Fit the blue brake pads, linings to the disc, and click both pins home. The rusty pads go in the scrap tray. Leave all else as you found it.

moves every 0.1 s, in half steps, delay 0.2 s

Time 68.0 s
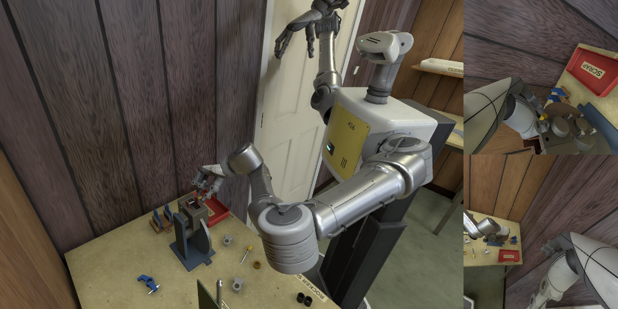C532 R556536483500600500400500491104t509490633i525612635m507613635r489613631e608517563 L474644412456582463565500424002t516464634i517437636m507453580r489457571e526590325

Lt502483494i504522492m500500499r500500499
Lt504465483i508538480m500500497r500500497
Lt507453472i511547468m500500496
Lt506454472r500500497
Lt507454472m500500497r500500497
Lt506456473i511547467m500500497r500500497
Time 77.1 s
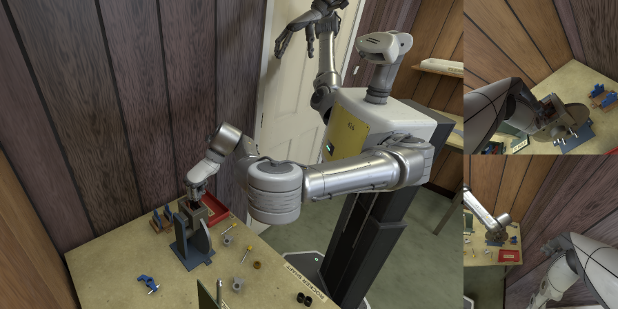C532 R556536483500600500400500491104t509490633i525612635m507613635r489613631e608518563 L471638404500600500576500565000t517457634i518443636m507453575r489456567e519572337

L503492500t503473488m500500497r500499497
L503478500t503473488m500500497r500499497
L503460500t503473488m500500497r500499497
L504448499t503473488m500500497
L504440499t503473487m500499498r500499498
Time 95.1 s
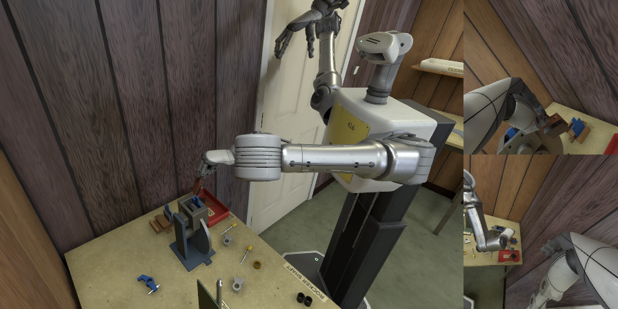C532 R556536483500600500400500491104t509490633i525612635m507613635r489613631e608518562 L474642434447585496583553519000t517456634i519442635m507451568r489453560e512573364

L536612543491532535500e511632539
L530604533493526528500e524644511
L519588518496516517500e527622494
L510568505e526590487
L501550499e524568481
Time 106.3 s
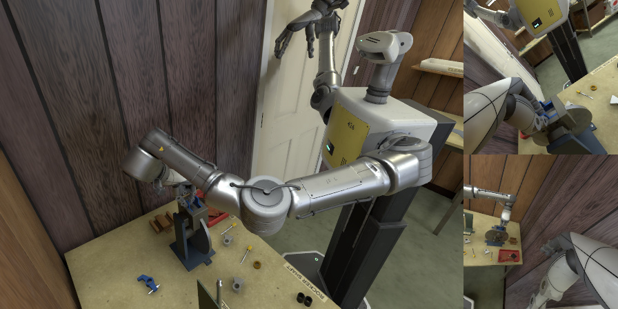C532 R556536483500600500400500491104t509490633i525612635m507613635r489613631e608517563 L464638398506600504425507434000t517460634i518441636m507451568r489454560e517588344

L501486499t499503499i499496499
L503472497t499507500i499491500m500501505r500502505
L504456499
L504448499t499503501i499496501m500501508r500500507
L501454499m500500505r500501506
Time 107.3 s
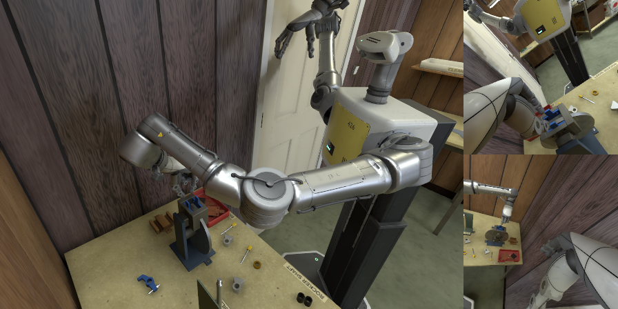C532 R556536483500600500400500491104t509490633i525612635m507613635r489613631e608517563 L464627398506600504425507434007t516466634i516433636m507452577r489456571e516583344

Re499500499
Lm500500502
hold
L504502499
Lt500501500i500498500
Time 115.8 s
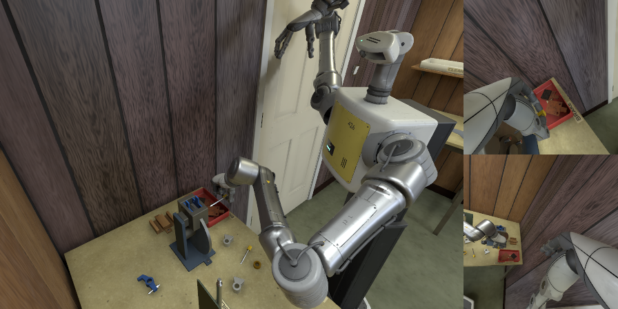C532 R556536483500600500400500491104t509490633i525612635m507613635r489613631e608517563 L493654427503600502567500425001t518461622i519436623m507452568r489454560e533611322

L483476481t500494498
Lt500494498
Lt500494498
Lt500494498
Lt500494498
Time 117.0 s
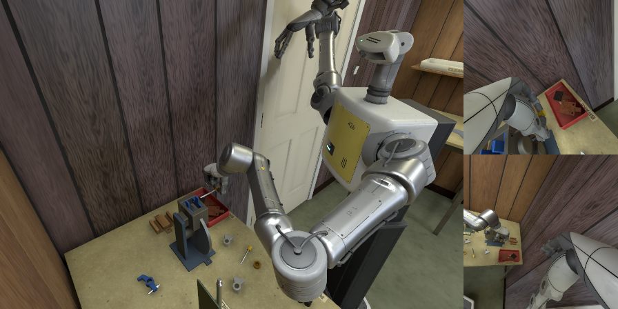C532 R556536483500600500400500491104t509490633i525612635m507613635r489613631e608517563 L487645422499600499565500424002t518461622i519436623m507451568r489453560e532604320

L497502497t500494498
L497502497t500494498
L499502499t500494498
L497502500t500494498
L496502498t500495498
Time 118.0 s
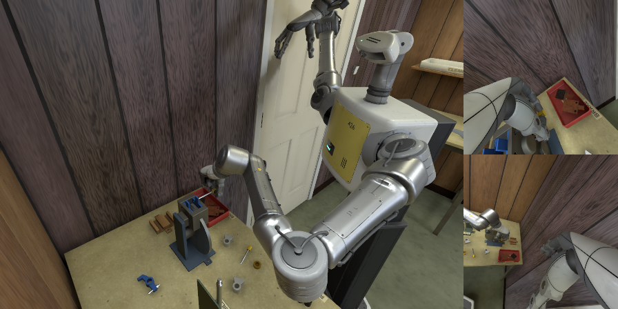C532 R556536483500600500400500491104t509490633i525612635m507613635r489613631e608517563 L484646421499600499565500424002t518462622i519436623m507451568r489453560e533604319

Lt500494498
Lt500494498
Lt500494498
L500498497t500494498
L492498491t500494499
L484498482t500494499
L477498478t500494498i501507497
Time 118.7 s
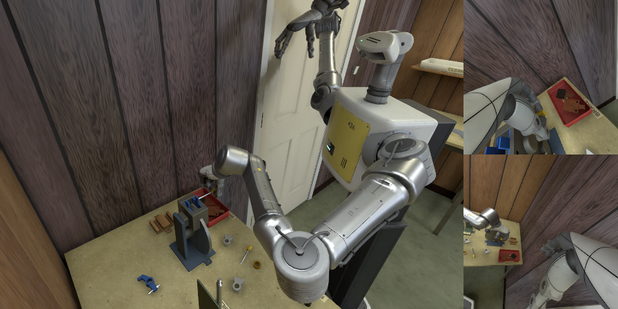C532 R556536483500600500400500491104t509490633i525612635m507613635r489613631e608517563 L484646420499600499565500424002t518462622i519436623m507451568r489453560e533603319

L477498478t500494498
L487498485t500493498
Lt499495498i500505498
Lt500494498
Lt500494498
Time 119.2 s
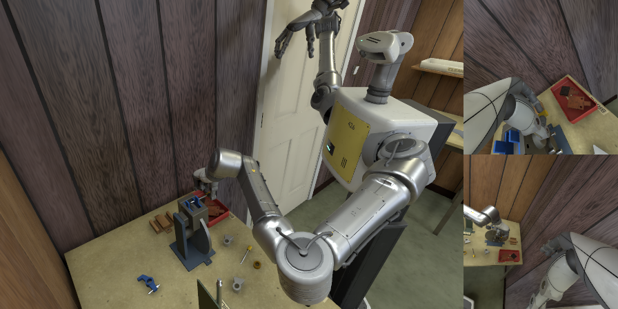C532 R556536483500600500400500491104t509490633i525612635m507613635r489613631e608517563 L479646416499600499565500424000t518461622i520438623m507451568r489453560e534602317

Lt500496498i501504498
Lt500499499i500501499
L499498496t500501500i500499500
hold
L506500500499500501500t500501500i500499500
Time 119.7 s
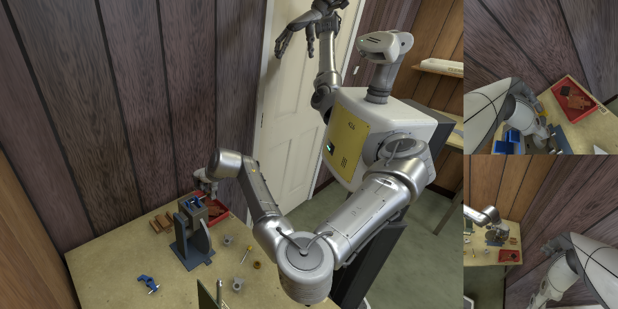C532 R556536483500600500400500491104t509490633i525612635m507613635r489613631e608517563 L479646416499600499565500424001t518461622i519437622m507451568r489453560e534602317

L517500509495500507500t500502500i500498500
L526500520492500510500t500503500i500497500
L531500523491502511500t499506500i499495500m500501504r500502504
L527502524489502512500i499496501m500502507r500501505
L514502525489500512500i499497501m500502508r500501506
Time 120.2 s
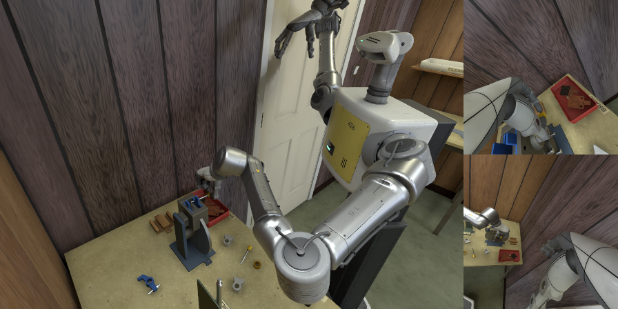C532 R556536483500600500400500491104t509490633i525612635m507613635r489613631e608517563 L482646419493600494565500424006t517465622i519434622m507452569r489454561e533604319

L500502524489500512500m500500507r500501506
L488500522492500510500m500500505r500501505
L481498517r500502504
L483498505497500503500m500500502
L485498492r500501502
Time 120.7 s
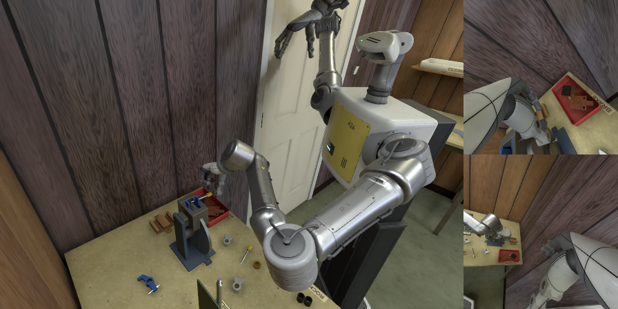C532 R556536483500600500400500491104t509490633i525612635m507613635r489613631e608517563 L481647424485598487565500424010t517468622i518431624m507453579r489456570e529605326

L484498482r500500501
L479498476
L473500470
L472502472t500502501
L469502469t499504502
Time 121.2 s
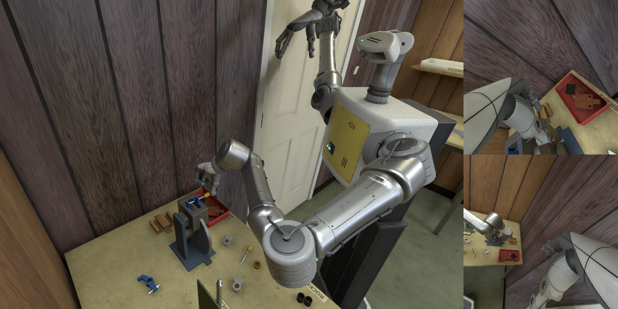C532 R557536484500600500400500491104t509490633i525612635m507613635r489613631e608517563 L477646422484598486565500424008t517466621i518431624m507453580r489457571e529604325

L472502469
L476502473t499504502e503488489
L480502478t499505502
L488502484
hold
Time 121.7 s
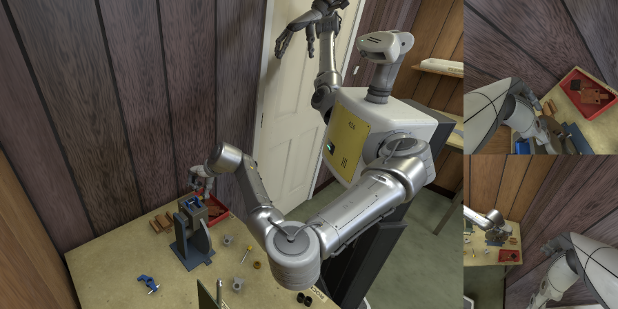C532 R556536484500600500400500491104t509490633i525612635m507613635r489613631e608517563 L471646418484598486565500424009t517467621i518431624m507453580r489457571e529601323

Lt499505502
hold
L492502485t499506503
L504502496
L521500511
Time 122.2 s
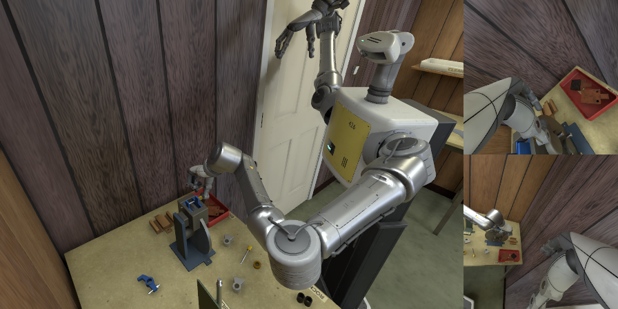C532 R557536484500600500400500491104t509490633i525612635m507613635r489613631e608517562 L471646418484598486565500424009t517467622i518431624m507453580r489457571e529602323

L546502533503498497500t499506502
L570504547506490497500t500500499
L581522524507484496500t501497498
L579544485507478493500t501496498
L567562452509476492500
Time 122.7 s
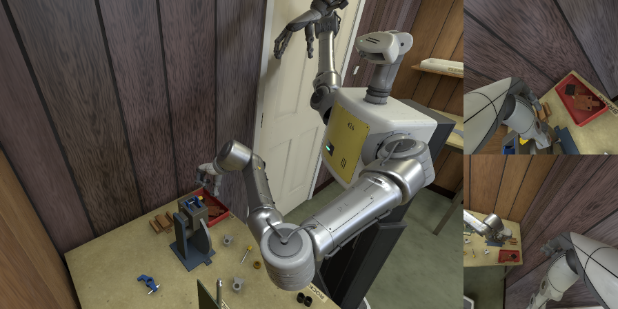C532 R556536483500600500400500491104t509490633i525612635m507613635r489613631e608518563 L483648424487598488570501429013t516471623i518431624m507453580r489457571e530608326

L559570434509478492500
L553572425510478493500e577548439
L553570428510476493500
L553568430509476492500
L553566433507478493500
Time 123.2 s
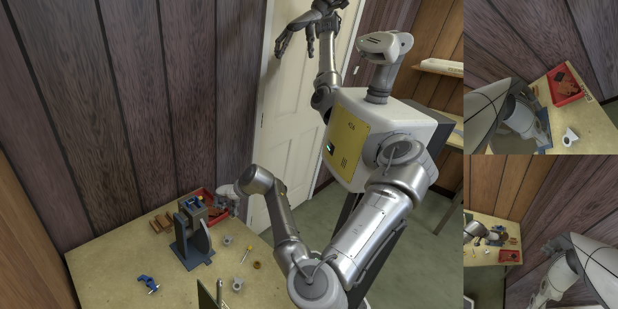C532 R556536483500600500400500491104t509490633i525612635m507613635r489613631e608518563 L499666409495600495584502445011t516469622i518431624m507453580r489457571e547622312

L545558440506482495500
L536546454504486496500
L521526473503492497500
hold
hold
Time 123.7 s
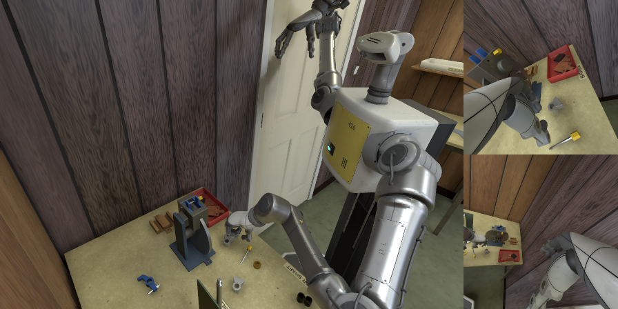C532 R556536483500600500400500491104t509490633i525612635m507613635r489613631e608518563 L509679396500600500591501458011t516469622i518431624m507453580r489457571e566629303

hold
hold
hold
L515516505503502497500
L531536510506506497500
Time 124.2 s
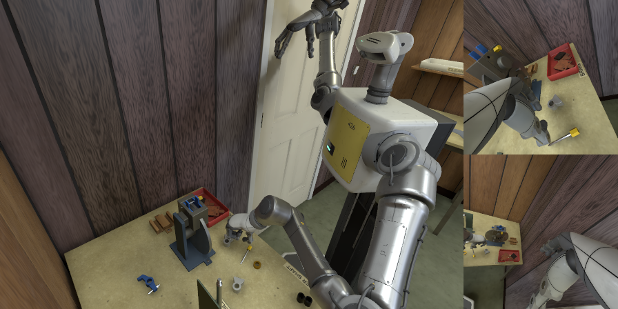C532 R556536483500600500400500491104t509490633i525612635m507613635r489613631e608517563 L509679396500600500591500458011t516469622i518431624m507453580r489457571e566629303

L542554513509510495500
L546560515510510496500
L536560513509508498500e534526502
L526554508506506497500
L513544502
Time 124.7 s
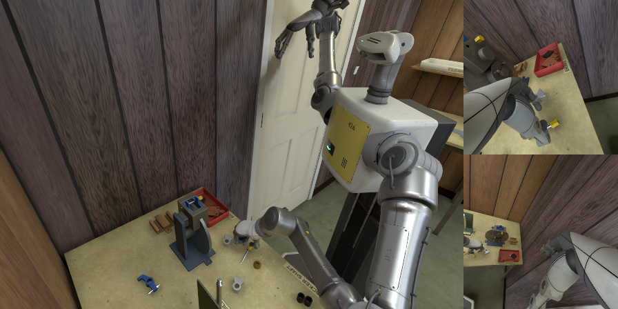C532 R556536483500600500400500491104t509490633i525612635m507613635r489613631e608517563 L518692399503600506588500452011t516469622i518430624m507453580r489457571e574636303

L506532500
L503518500
hold
Li500499501
hold
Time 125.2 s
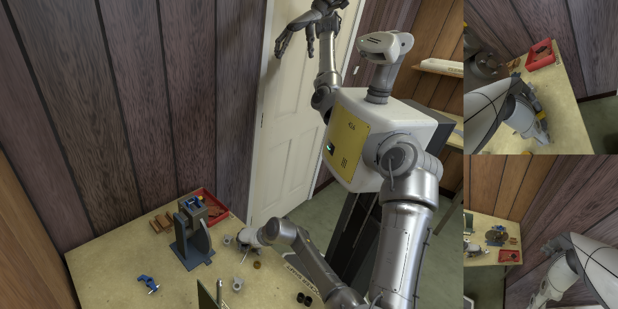C532 R556536483500600500400500491104t509490633i525612635m507613635r489613631e608517563 L519699400504600508587500451011t517469622i518431623m507453580r489457571e577639304

Lt500498500i500501501
Lt501495500i500504501
hold
Lt501495500i501505500
L501502499t501495500i501505500
Lt501495500i501505500
Lt500499500i500501500
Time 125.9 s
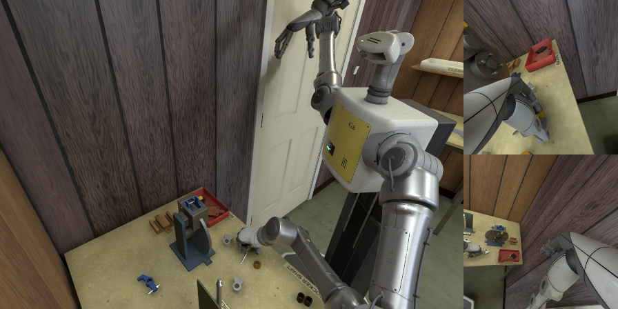C532 R556536483500600500400500491104t509490633i525612635m507613635r489613631e608517563 L519699400504600508587500451003t517463622i519435623m507453580r489457571e577639304

Lt500496498i500504498m500500498r500500498
Lt501494497i501506497m500500496r500500497
Lt501494497r500500497
Lt500493498i501506498m500500497r500500497
Lt501494498m500500497r500500497
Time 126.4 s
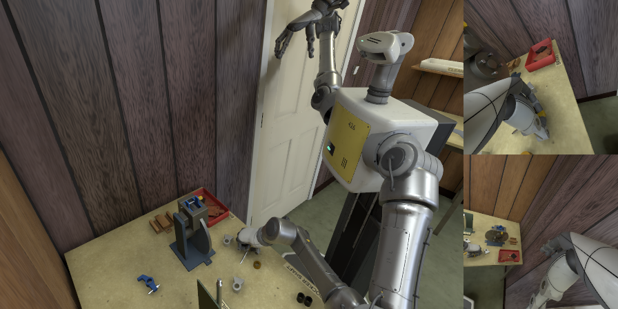C532 R556536483500600500400500491104t509490633i525612635m507613635r489613631e608517563 L519699400504600508587500451001t518462622i519436623m507453577r489457569e577639304

Lt500494498m500500497r500500497
L503496500m500500497r500499497
L503484500t500494498m500500497r500499497
L499464501501500501500
L488442511507504510500t500494498m500500497r500499497
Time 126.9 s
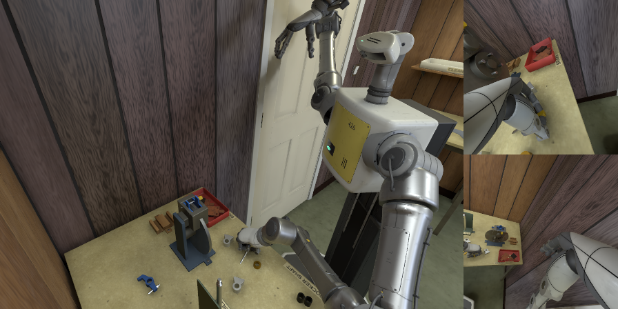C532 R556536483500600500400500491104t509490633i525612635m507613635r489613631e608517563 L519699400504600508587500451001t518462622i519436623m507453572r489456565e577639303

L479424522513510520500
L470414533520516528500e495484491
L463406539525518534500t500494498m500499498r500499499e497490494
L458404543528518537500e497498500
L458406543526518538500e500508506
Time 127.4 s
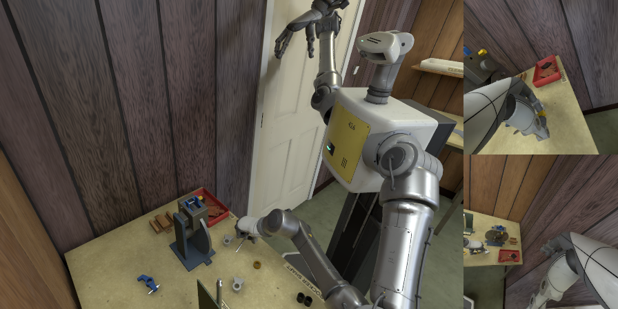C532 R556536483500600500400500491104t509490633i525612635m507613635r489613631e608517563 L514682405490598518581518445001t518462622i519436623m507453569r489455561e575635301

L458406543526520538500
L457406542528520537500
L456412532524516532500
L457420518519512526500
L462438500512506516500
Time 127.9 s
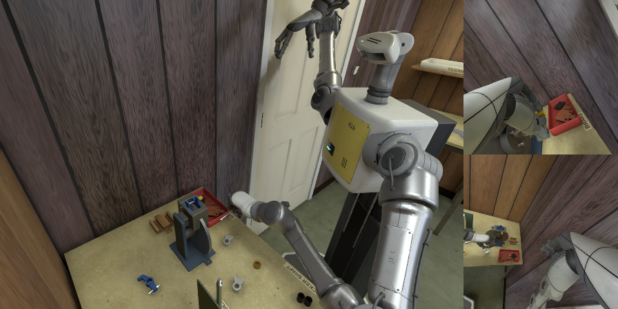C532 R556536483500600500400500491104t509490633i525612635m507613635r489613631e608518563 L501657417466584543560555441001t518462622i519436623m507452568r489454561e573637304

L471460486507502507500
L485480487
L496492493
hold
hold
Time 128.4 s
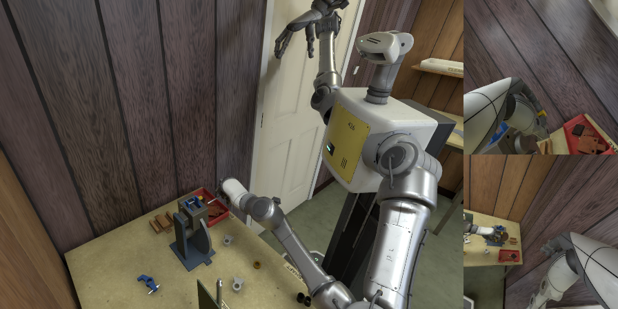C532 R556536483500600500400500491104t509490633i525612635m507613635r489613631e608518563 L493645417460577551552564443001t518462622i519436623m507452568r489454561e570634303

hold
hold
hold
L503500500
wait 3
L500498492499504501500
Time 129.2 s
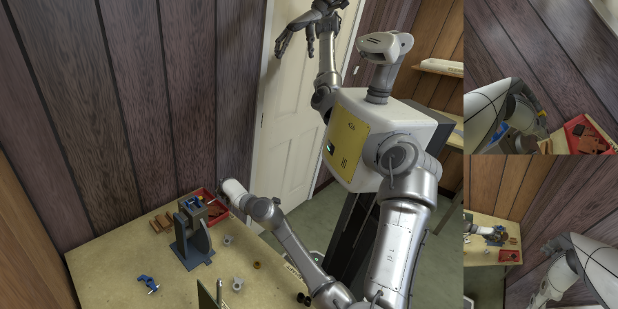C532 R556536483500600500400500491104t509490633i525612635m507613635r489613631e608518563 L493645417460576551552564443001t518462622i519436623m507452568r489454561e571634303

L499498484497506503500
L497498484
L496498493
L494498497
L496498501
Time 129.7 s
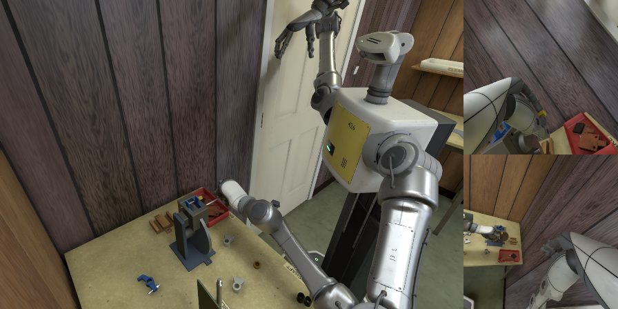C532 R556536483500600500400500491104t509490633i525612635m507613635r489613631e608518563 L492646415461577551549564441001t518462622i519436623m507452568r489454561e570631301

L496498501
L496500501
L496500501
L497500500
L497500497
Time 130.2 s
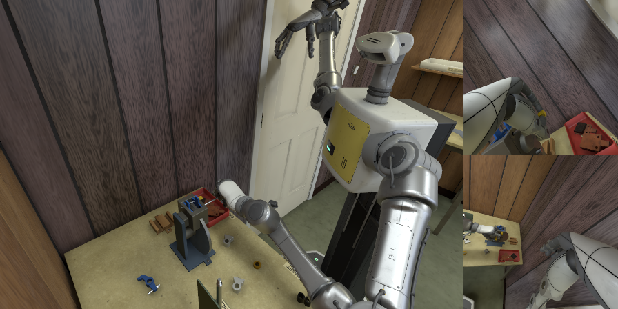C532 R556536483500600500400500491104t509490633i525612635m507613635r489613631e608518563 L491646415461577551549564441001t518462622i519436623m507452568r489454561e569631301

L497498494
L497496494
L499496493
hold
Lt500494499i501507497m500499500
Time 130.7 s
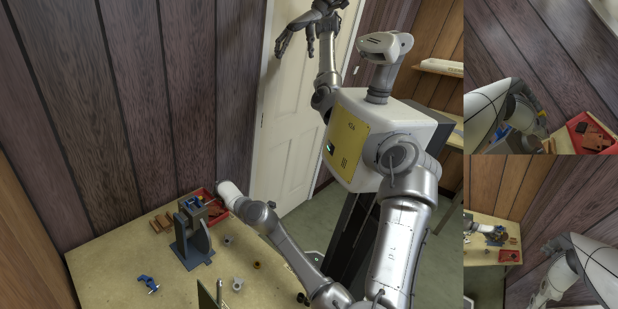C532 R556536483500600500400500491104t509490633i525612635m507613635r489613631e608518563 L490646414461577551549564441001t518462622i519436623m507452568r489454561e569630301

hold
hold
L492498491t500493497
L481498482t500493497
L477498478t500493497
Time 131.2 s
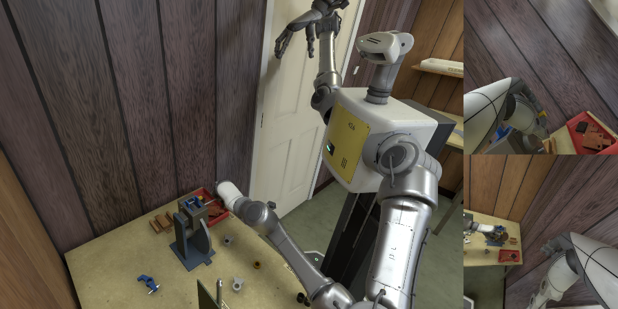C532 R556536483500600500400500491104t509490633i525612635m507613635r489613631e608518563 L489646413461577551549564441002t518462623i519437623m507451568r489454561e569629300

L478500479
L488498487t500493498
hold
hold
hold
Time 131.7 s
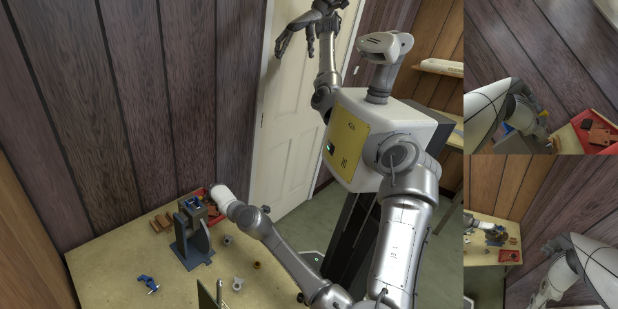C532 R556536483500600500400500491104t509490633i525612635m507613635r489613631e608518563 L485646409461577551549564441000t518461622i519438623m507451568r489454561e568626299

L497500497t500495499i501504499
Lt500498500i500501500
L501500499t500501500i500499500
L506500500499498501500
L514500509496494504500t500502500
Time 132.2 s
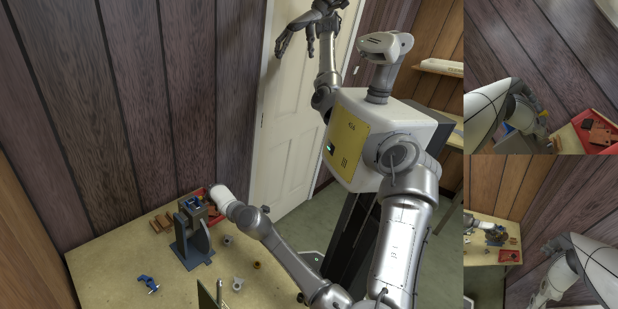C532 R556536483500600500400500491104t509490633i525612635m507613635r489613631e608518563 L484646409461577551549564441000t518461623i519437623m507451568r489454561e568626299

L523500520492490510500t500502500i500499500
L528502525491488511500t499504500i499497500
L526502525489488512500t499506500i499494500m500501504r500501503
L513494523489488512500i499494500m500502507r500501506
L500486521491488511500i500497501m500502508r500501506e486524529
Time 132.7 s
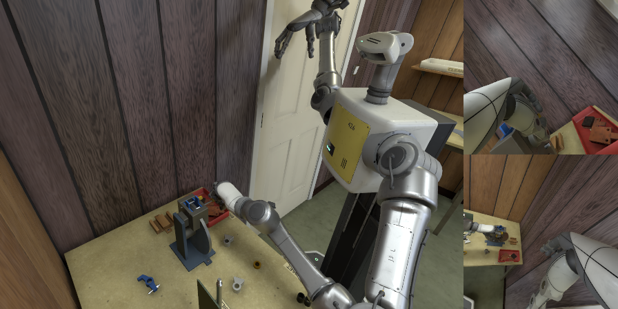C532 R556536483500600500400500491104t509490633i525612635m507613635r489613631e608518563 L488646413451577542550564441007t517465622i518433623m507451568r489454561e571635303

L491482519494490508500m499501508r500501506e478510523
L487482515497494506500r500501505
L484488503
L486494491499500501500m500499502
L484498482
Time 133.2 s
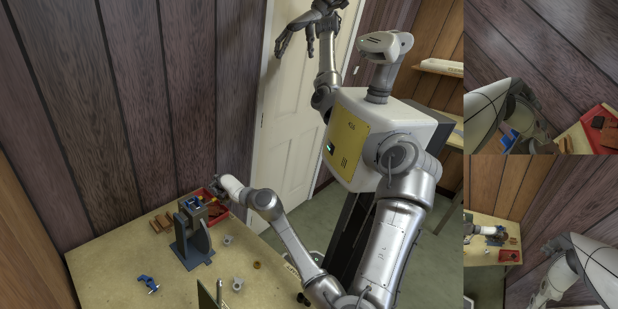C532 R556536483500600500400500491104t509490633i525612635m507613635r489613631e608517563 L486643417444575535550564442010t517468622i518430624m506454579r489456570e567638309

L481498479
L477498478
L470498473
L469500472t500502500
L470500470
